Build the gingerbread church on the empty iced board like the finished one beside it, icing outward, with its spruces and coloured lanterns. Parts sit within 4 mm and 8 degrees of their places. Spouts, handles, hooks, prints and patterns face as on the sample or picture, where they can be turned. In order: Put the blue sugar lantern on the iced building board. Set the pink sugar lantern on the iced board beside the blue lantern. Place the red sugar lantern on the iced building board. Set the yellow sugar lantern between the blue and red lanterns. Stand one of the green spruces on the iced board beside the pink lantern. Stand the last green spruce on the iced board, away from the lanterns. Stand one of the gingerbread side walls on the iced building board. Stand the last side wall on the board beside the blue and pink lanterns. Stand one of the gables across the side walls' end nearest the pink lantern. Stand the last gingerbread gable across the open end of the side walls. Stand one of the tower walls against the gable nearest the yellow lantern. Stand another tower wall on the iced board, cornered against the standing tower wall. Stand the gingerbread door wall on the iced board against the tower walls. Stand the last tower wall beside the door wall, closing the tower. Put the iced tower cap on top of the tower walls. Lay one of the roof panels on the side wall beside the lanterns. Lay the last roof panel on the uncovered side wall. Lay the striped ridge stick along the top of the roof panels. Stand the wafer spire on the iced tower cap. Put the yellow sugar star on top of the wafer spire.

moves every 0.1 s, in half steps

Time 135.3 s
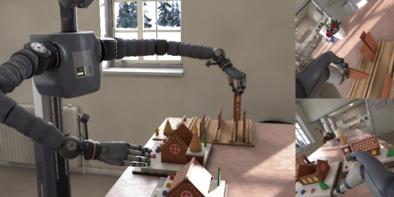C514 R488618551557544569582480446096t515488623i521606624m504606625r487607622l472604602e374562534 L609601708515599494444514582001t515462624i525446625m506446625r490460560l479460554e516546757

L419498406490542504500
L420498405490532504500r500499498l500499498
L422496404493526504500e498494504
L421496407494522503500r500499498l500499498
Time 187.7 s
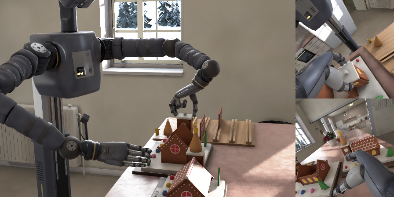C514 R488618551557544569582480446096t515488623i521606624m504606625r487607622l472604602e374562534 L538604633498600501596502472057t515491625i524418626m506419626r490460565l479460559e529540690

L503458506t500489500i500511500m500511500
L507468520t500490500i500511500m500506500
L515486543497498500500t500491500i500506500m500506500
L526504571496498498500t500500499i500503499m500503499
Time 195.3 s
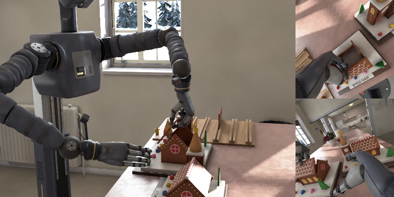C514 R488618551557544569582480446096t515488623i521606624m504606625r487607622l472604602e374562534 L525609604444581516422441521001t515462624i524447625m506446625r490458556l478458551e524529678

L510516496505498509500
L509514498504500507500
L507510499501500507500
L507510499501500507500
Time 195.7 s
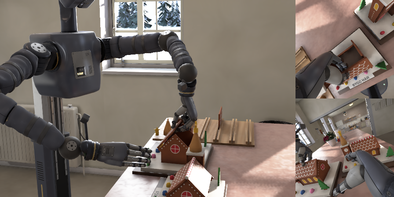C514 R488618551557544569582480446096t515488623i521606624m504606625r487607622l472604602e374562534 L527613604439577518426436519001t515462624i524447625m506446625r490458556l478458551e524533676

L507510499504500510500
L504510499505500512500
L501506499
L500502500500500503500
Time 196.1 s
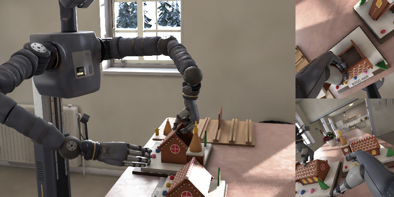C514 R488618551557544569582480446096t515488623i521606624m504606625r487607622l472604602e374562534 L528614603434572520430431518001t515462624i524447625m506446625r490458556l478458551e523538673

hold
hold
Lt502485495i498508497m500507496
L501498499t501495499i499503499m500503499
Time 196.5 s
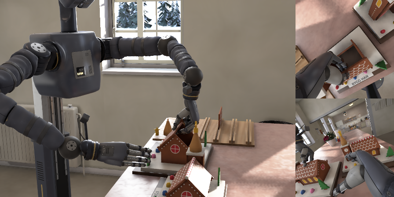C514 R488618551557544569582480446096t515488623i521606624m504606625r487607622l472604602e374562534 L528614604433572520430430518001t515463624i524447625m506446625r490458556l478458551e523538674

Lt500501500i500499500m500499500
Lt500502500i500498500m499498500
Lt500503500i500496500m500496500
Lt500503500i500496500m500496500
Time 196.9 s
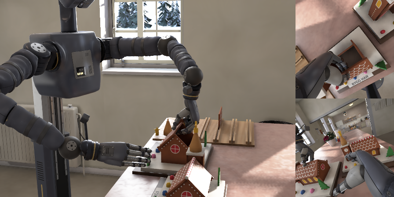C514 R488618551557544569582480446096t515488623i521606624m504606625r487607622l472604602e374562534 L528614603433572520430430518006t515465624i524445625m506444625r490458556l478458551e523538673

Lm500497500
Lt500501500i500496500m500497500r500502503l500501501
L504494499t500505500i500492500m500493500r500502506l501502505
L516482497t500508500i500489500m500490500r500500505l500502504
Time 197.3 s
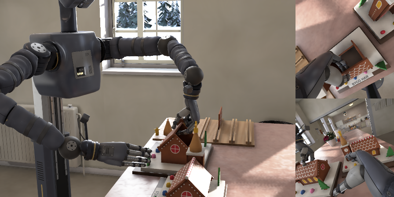C514 R488618551557544569582480446096t515488623i521606624m504606625r487607622l472604602e374562534 L529613603433572520430430518017t515469624i524437625m506438625r490460560l478460553e523538673

L527472494r500500503l501502506
L531468496500500497500r500500502
L535468506499500496500i499499500r500500502l501500504
L541468531497500494500r500500502l500500502
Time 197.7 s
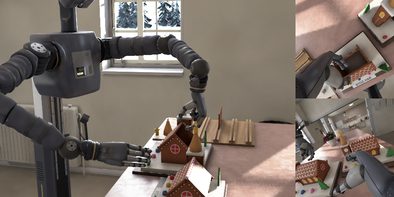C514 R488618551557544569582480446096t515488623i521606624m504606625r487607622l472604602e374562534 L536606604435573519429432518029t515475624i524431625m506431625r490459563l479461558e522536672

L549472558496500493500r500500502e521468556
L555476582495500494500r500500502l500500501e526466579
L557482599497498497500e525476591
L557488605497498497500r500501502e522484590
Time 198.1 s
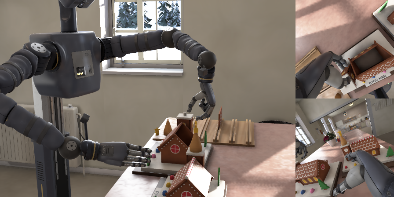C514 R488618551557544569582480446096t515488623i521606624m504606625r487607622l472604602e374562534 L548602622438577517426436519029t515475624i523431625m506431625r490459565l479461560e528530688

L555494604
L555498604497500497500
L554504602499500496500
L554510602497500494500e502502577
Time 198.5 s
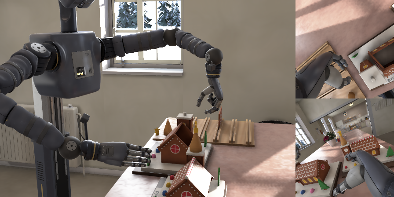C514 R488618551557544569582480446096t515488623i521606624m504606625r487607622l472604602e374562534 L561602645440579515424438520029t515475624i523431625m506431625r490460566l479461560e530529708

L557516602496500493500e498502572
L557522602496500490500e495508572
L554526599496500487500e492514572
L551528599495500483500e487514576
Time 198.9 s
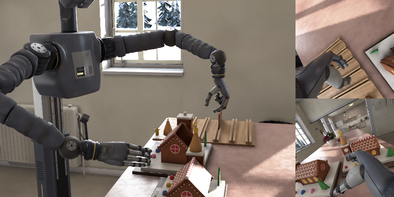C514 R488618551557544569582480446096t515488623i521606624m504606625r487607622l472604602e374562534 L573607667447584512419445522029t515475624i523431625m506431625r490460566l479461560e529531724

L548530602496500477500e483510577
L544528603496498474500
L538522605493500471500
L535518608492500470500e456530601
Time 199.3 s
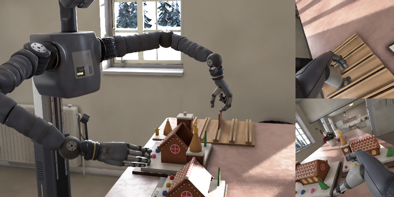C514 R488618551557544569582480446096t515488623i521606624m504606625r487607622l472604602e374562534 L583613690465593508410464524029t515475624i523431625m506431625r490460566l479461560e524534742

L532514611492500467500e449532599
L529512613492498464500e443522592
L525512606492498464500e443520581
L520512595493500468500e446520565
